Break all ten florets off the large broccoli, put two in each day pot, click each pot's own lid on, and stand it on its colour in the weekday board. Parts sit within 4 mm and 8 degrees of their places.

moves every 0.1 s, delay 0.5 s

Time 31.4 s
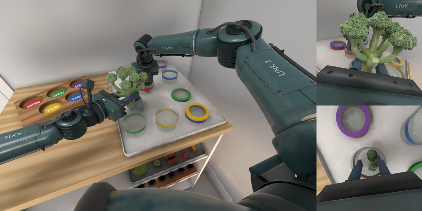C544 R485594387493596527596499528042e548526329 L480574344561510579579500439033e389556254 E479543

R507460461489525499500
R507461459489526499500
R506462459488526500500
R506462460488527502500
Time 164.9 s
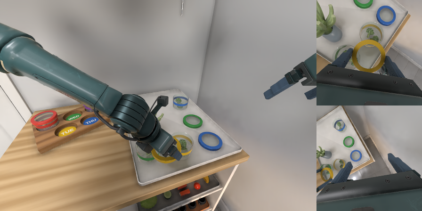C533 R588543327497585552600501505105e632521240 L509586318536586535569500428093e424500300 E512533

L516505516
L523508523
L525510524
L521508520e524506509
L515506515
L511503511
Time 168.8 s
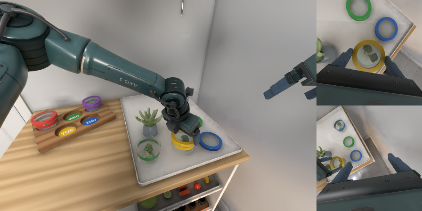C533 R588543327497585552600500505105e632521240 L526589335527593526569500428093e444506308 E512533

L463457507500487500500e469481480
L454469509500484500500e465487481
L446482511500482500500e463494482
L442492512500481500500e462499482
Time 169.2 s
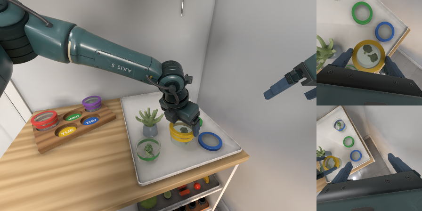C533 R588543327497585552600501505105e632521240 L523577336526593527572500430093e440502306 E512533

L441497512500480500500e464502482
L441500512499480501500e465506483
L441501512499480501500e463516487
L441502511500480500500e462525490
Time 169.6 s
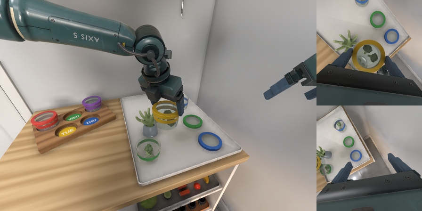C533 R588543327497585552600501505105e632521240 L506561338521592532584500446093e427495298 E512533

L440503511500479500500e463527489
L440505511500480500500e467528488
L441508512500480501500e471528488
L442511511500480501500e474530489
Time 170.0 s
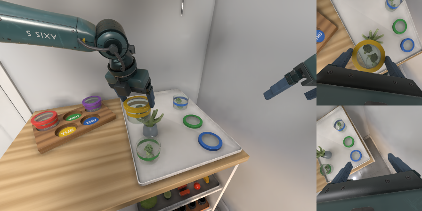C533 R588543327497585552600501505105e632521240 L482560343511593536596500471093e411496290 E512533

L442512511500480501500e476529488
L441513511500480500500e479525486
L441513511500480500500
L442513510500481501500
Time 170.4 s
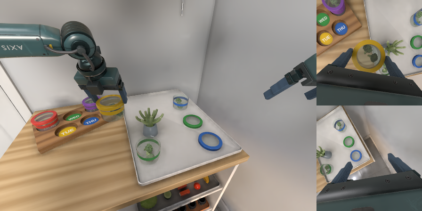C533 R588543327497585552600501505105e632521240 L457561347501593537600499499093e396507285 E512533

L443512510500481501500
L445512509500481500500
L448512508500482500500
L459509507500486500500
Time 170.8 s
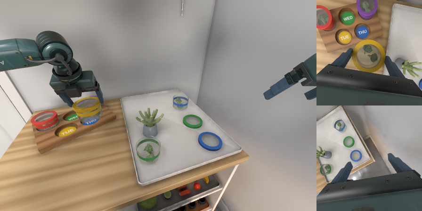C533 R588543327497585552600500505105e632521240 L433566351490593536596499528093e386518279 E512533

L471506505501490501500
L486502503
L495501501
L500499500500500500500
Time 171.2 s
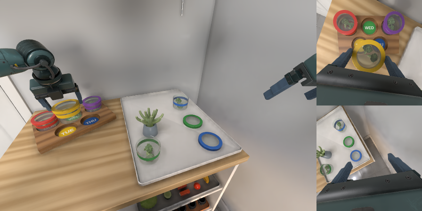C533 R588543327497585552600501505105e632521240 L409572354481593531585500553093e381526274 E512533

hold
hold
hold
L501510500
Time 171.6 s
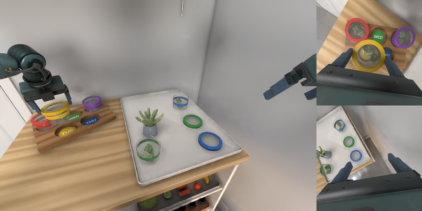C533 R588543327497585552600500505105e632521240 L399574356476593530578500563093e379529272 E512533

L501521499e498511500
L500530499
L500531499
L500526499
L500520499
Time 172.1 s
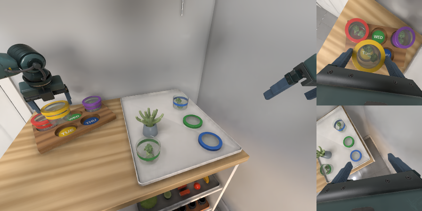C533 R588543327497585552600500505105e632521240 L399574356476593529578500563093e379529272 E512533

L500515500
L500513500
L501507500
hold
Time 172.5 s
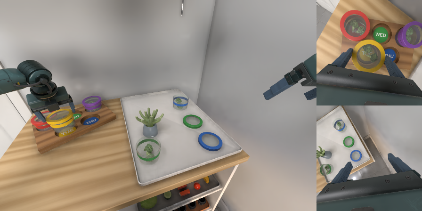C533 R588543327497585552600500505105e632521240 L399584356476593529578500563093e379533272 E512533

hold
hold
L500501500499500500510
L500501500499500500508
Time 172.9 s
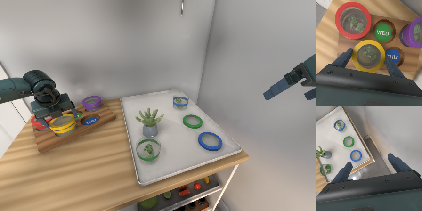C533 R588543327497585552600500505105e632521240 L399592356476593530578500563093e379534272 E512533

hold
hold
L500492500
L501478500
L513470502501503500500
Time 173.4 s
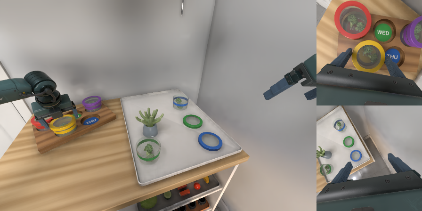C533 R588543327497585552600500505105e632521240 L399592356476593529578500563101e379534273 E512533

L533473505501507500500
L549480507501511501500e513482518
L557487508502513501500
L559490508502513501504
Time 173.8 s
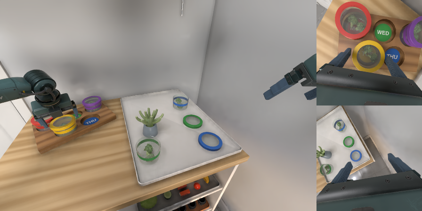C533 R588543327497585552600500505105e632521240 L399591355476593529578501563101e379534273 E512533

L559492508502513501500
L559491509502513500500
L559491508502513500500e528483525
L559491508502513500500
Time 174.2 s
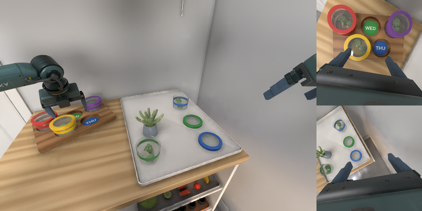C533 R588543327497585552600500505105e632521240 L414580358479592533584500554101e382529277 E512533

L560492508502514501500
L560495508502514500500
L560497509502514500500
L560498508502514500500e539492521
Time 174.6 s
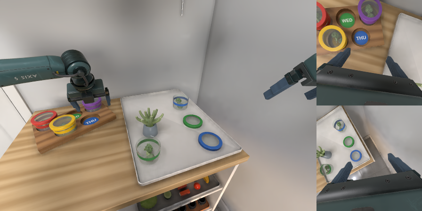C533 R588543327497585552600500505105e632521240 L435577361484591538592500539105e390523288 E512533

L560499508502513500500
L560499508503513500500
L560500508503514499500
L560501507502514499500
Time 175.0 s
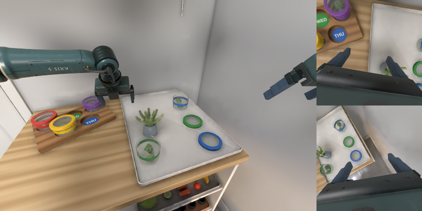C533 R588543327497585552600500505105e632521240 L463574366492590544598500518105e404518298 E512533

L560501507502513499500
L559506507502513500500e544504509
L557514507503513499500
L553523507503512499500
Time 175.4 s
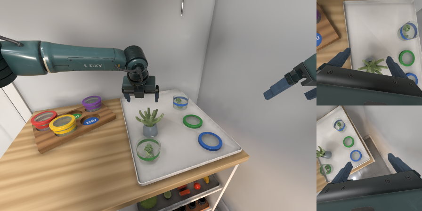C533 R588543327497585552600500505105e632521240 L488573369500588547600500499105e420515307 E512533

L551530507502511499500
L549532507502511499500
L547532506502511499500
L540527505502509499500
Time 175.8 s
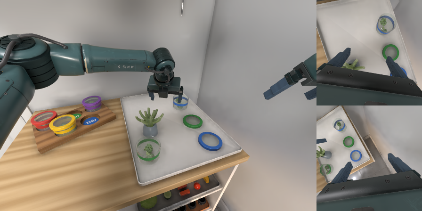C533 R588543327497585552600500505105e632521240 L512575373510587548598500480105e438517312 E512533

L530521504502507499500
L517513503501504500500
L507505502
hold
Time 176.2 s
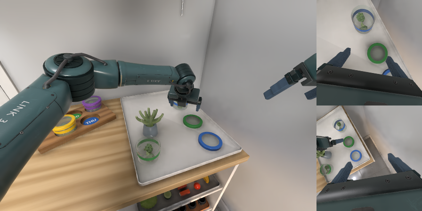C533 R588543327497585552600500505105e632521240 L534587376519586548593500464105e456526315 E512533

hold
hold
hold
hold
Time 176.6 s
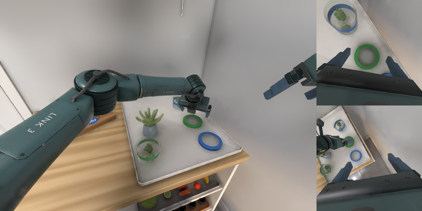C533 R588543327497585552600500505105e632521240 L545595377523585547590500456105e467534314 E512533

hold
L499500501
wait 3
L499509500
L498518500501501499500
L498524500
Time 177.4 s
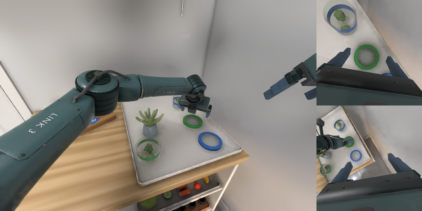C533 R588543327497585552600500505105e632521240 L545594377523585547590500456105e468535314 E512533

L499523500
L501518500
L501514500
L500507500
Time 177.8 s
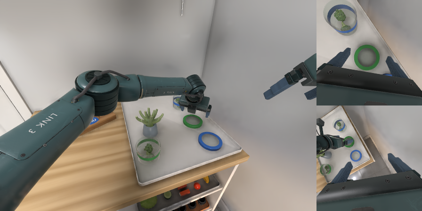C533 R588543327497585552600500505105e632521240 L544595378523585547590500457105e468535314 E512533

hold
hold
hold
L500500500500500500477
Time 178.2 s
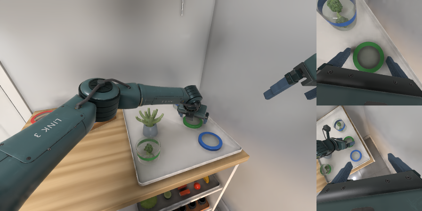C533 R588543327497585552600500505105e632521240 L544605377524584548590500456105e468540315 E512533

hold
hold
hold
hold
hold
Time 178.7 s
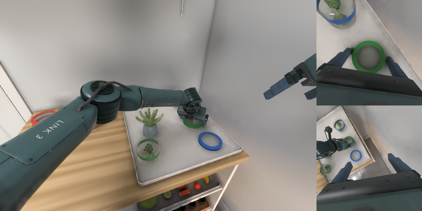C533 R588543327497585552600500505105e632521240 L544606377524584548590500456105e468541315 E512533

hold
hold
L499487499
L496475495500498500500
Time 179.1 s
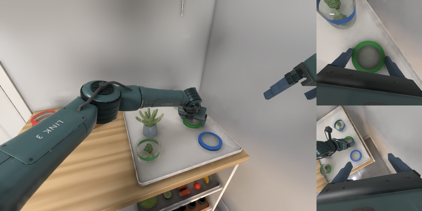C533 R588543327497585552600500505105e632521240 L544606377524584548590500456094e468541315 E512533

L488471482501494500500
L479476468501489500500
L472481459502487500500e473466500
L470485456502485499500e475467497
L469488455502485499500
L469488455502485500500
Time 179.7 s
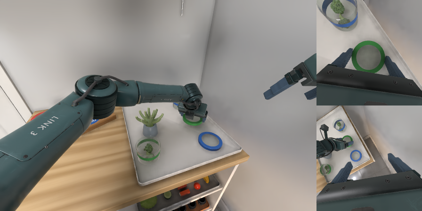C533 R588543327497585552600500505105e632521240 L543600376523584549591500458094e466538315 E512533

L469488455502485500500
L470489455502484500500
L469492455502484500500e494483494
L469495454502484500500e498484494
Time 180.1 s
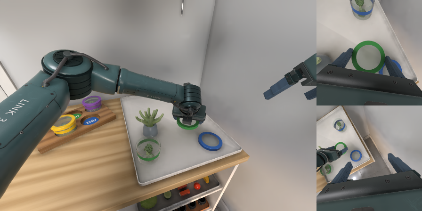C533 R588543327497585552600501505105e632521240 L532592359515582555597500475094e455524315 E512533

L468497453502484501500
L468499453502484501500
L470500455502485501500
L472500458501486501500
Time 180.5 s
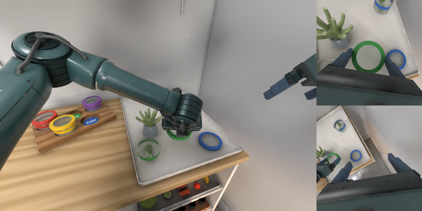C533 R588543327497585552600501505105e632521240 L520587340503580560600499496094e449516313 E512533

L477500466501489501500e511495497
L484500476501492501500
L492501487
hold
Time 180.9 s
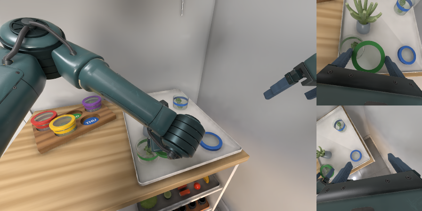C533 R588543327497585552600501505105e632521240 L509586323491578562599499515094e449511311 E512533

hold
hold
hold
hold
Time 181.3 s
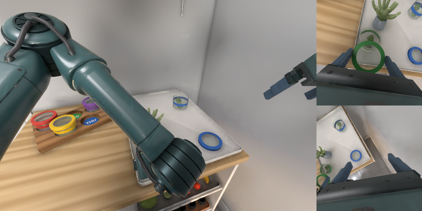C533 R588543327497585552600500505105e632521240 L499586308480576561595500531094e452509310 E512533

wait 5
L497503510
L494505521500499500500
L490508531
L489508534
L491508529
L494506522
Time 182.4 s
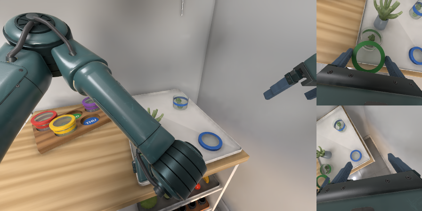C533 R588543327497585552600500505105e632521240 L499586308480576561595500532094e453509310 E512533

L496503515
L496501512
L496500510
L496500509
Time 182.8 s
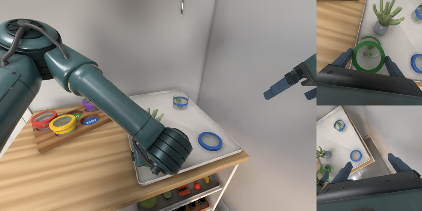C533 R588543327497585552600500505105e632521240 L495589319479577561595500533094e445512311 E512533

L498501507497500499500e492498498
L499501506494500497500
L499501505493500497500
L499502503493500497500
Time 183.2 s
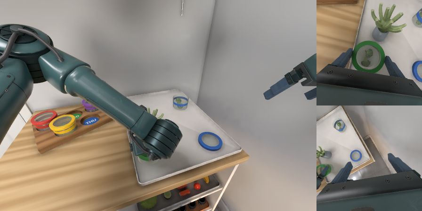C533 R588543327497585552600500505105e632521240 L493591326479577561595500532094e440513311 E512533

L499503502494500498500
L499503502496500499500
hold
L500501501
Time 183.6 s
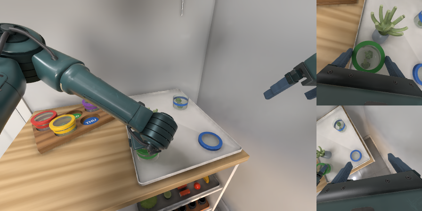C533 R588543327497585552600500505105e632521240 L492591329480578559595500533094e436513310 E512533

hold
hold
L500506500
L500512499
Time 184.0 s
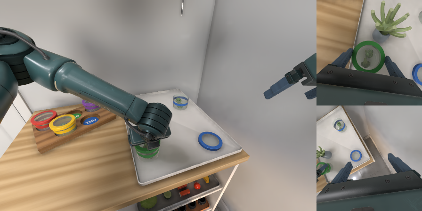C533 R588543327497585552600500505105e632521240 L491591331483584551595499533094e432514310 E512533

L500515500
L500518499
L500518499
L500514499
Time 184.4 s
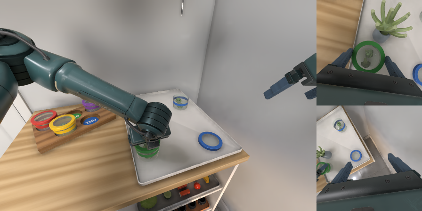C533 R588543327497585552600500505105e632521240 L491592331483585551595499533094e432515310 E512533

L500504499
L500494499497501499500
L500486500
L500481500e495488495
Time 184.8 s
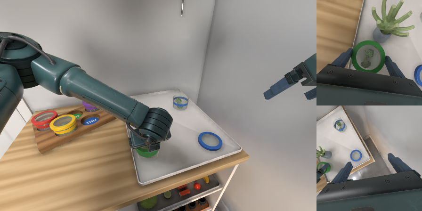C533 R588543327497585553600500505105e632521241 L491594332482583552594499533094e434516312 E512533

L500487500e499490496
hold
hold
hold
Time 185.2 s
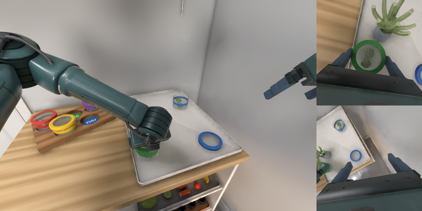C533 R588543327497585552600501505105e632521240 L491593331483585550595500533093e433516311 E512533

L500486500
L500470500
L499455499
L498447500
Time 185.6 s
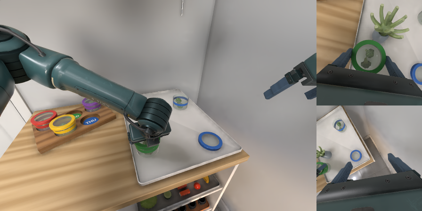C533 R588543327497585552600500505105e632521240 L491589331483585550595500533093e432513309 E512533

L495444502e486476483
L489447506500501500500e481480482
L474461514500502500500e468493483
L460477521500504500500e457506483
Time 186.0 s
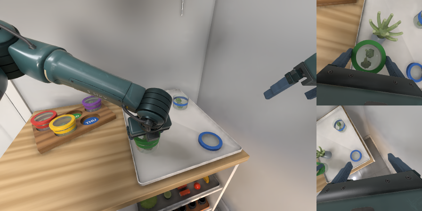C533 R588543327497585552600500505105e632521240 L491581331483585550595499533093e430510308 E512533

L451491526500505500500e452515482
L450498527501505501500
L449502527501505501500
L449504527500505500500
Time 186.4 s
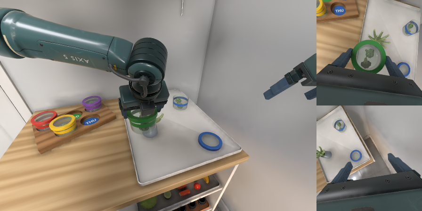C533 R588543327497585552600501505105e632521240 L488560332484585550595499531093e424502301 E512533

L449507527500505500500
L450509527500505500500e470523479
L451510526501505501500e475521480
L451509526501505501500e479520481
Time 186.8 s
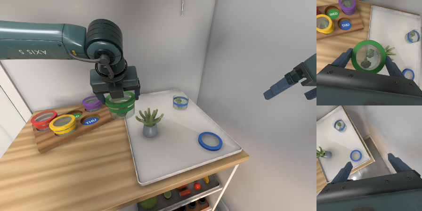C533 R588543327497585552600501505105e632521240 L468556343487585551597500525093e405507294 E512533

L450511526500505500500e483518483
L450510527500505500500
L450510527501505500500
L451511526501505500500
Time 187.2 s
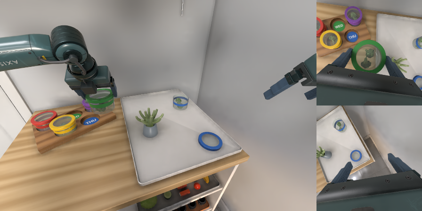C533 R588543327497585552600501505105e632521240 L450559352491585552598499518093e390518285 E512533

L451513526500505500500
L452515526500505501500
L454518524501504501500
L458518522501504500500
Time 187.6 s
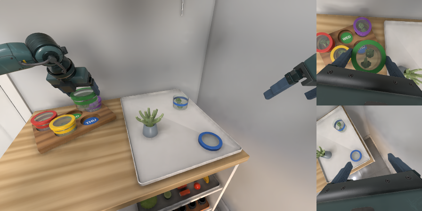C533 R588543327497585552600500505105e632521240 L426563364495585552599500510093e383525278 E512533

L467515518500503500500
L478511513500502500500
L490506506
hold
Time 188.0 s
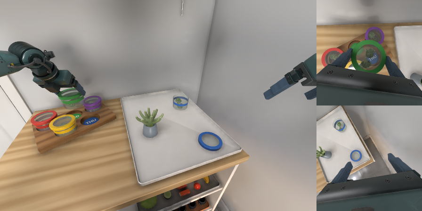C533 R588543327497585552600500505105e632521240 L406570375499585552600500503093e381530275 E512533

hold
hold
hold
L501510501500501500500
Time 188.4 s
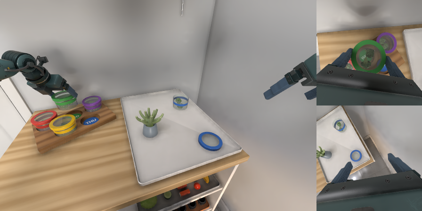C533 R588543327497585552600500505105e632521240 L393575381501585553600499499093e381532277 E512533

L501521502e501501502
L500529502500501501500
L500528502
L501525500
L500519500
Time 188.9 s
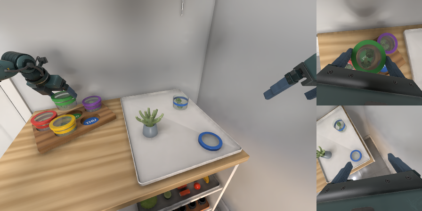C533 R588543327497585552600500505105e632521240 L393576381501585553600499499093e381532278 E512533

L500515500
L500513500
L500508500
hold
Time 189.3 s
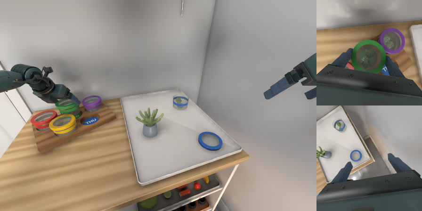C533 R588543327497585552600500505105e632521240 L393587382501585553600500498093e382533278 E512533

L500500500
hold
R499502501 L500500500500500500510
R494510504 L500500500500500500508
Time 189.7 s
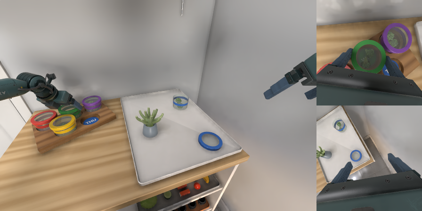C533 R588543327497585552600500505105e632521240 L393593382501585553600500498093e382535279 E512533

R487520507 L500498500
R480530512 L500488500
R475537515 L500474500
R473541516 L500461500
R472542516500499500500e491504524 L500457500
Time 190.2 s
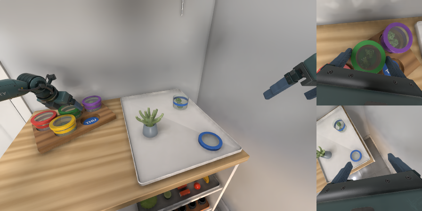C533 R588543327497585552600501505105e632521240 L393593382501585553600500498098e382535279 E512533

R472542516 L500463500
R473541516 L501474500
R473542516 L500487500
R473541516
